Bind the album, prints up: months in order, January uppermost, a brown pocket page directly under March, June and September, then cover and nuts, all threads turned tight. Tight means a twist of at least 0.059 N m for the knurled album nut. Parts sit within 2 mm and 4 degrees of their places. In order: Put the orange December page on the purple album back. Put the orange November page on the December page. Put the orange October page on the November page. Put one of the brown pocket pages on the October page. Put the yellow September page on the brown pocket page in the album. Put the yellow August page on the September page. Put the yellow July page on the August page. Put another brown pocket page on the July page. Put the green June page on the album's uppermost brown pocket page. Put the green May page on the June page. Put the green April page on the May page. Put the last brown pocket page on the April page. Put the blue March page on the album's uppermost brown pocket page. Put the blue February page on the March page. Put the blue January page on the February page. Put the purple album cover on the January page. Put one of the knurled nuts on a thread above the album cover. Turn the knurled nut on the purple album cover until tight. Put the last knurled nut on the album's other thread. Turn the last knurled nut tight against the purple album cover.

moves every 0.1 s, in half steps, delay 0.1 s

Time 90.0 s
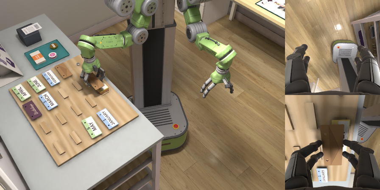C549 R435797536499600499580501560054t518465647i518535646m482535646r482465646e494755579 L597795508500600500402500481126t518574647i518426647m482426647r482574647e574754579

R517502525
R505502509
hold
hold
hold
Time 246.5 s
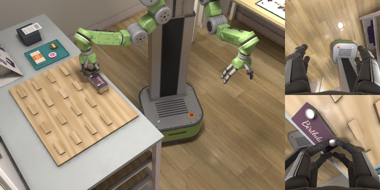C549 R428799550500600500400500500015t518485646i518516647m482508644r482493644e494759583 L628796533500600500402500481126t518574647i518426647m482426647r482574647e606760601

R502500503500508500500i499493498
Ri499493498
Rt501505499i499492498m500499500r500501500
Rt501506498i499491497
Ri499491497m500498499
Ri499491497
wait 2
Rt500509497i499486495m500494498r500507497
Rt500515494i499478490m500487494r500514493
Rt500516493i499475489m500485493r500516492
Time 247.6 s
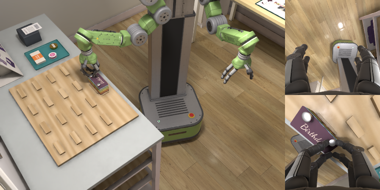C549 R429799550501600500400501509013t519486646i518515647m482505643r482495644e494760583 L628796533500600500402500481126t518574647i518426647m482426647r482574647e606760601

Rt500517493i499475488m500485492
Rr500515492
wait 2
R504498502500514500500
R505498501500526500500
R504500502500520500500
Rt500514494i499478491m500488495r500512494
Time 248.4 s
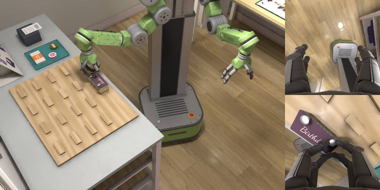C549 R429799550501600500402501520013t518486646i518515647m482505643r482495644e494761583 L628795533500600500402500481126t518574647i518426647m482426647r482574647e606760601

Rt500516493i499476489m500486493r500514493
Rm500485493r500515492
Ri499475488
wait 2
Rt500508496i500487495m500492496r500508496
Rt500501500i500499500m500499500r500501500
Rt500499500i500501500m500501500r500499500
Rt500499500i500502500m500502500r500499500
R501498502t500498500i500502500m500502500r500498500
R501498502t500497500i500502500m500502500r500498500
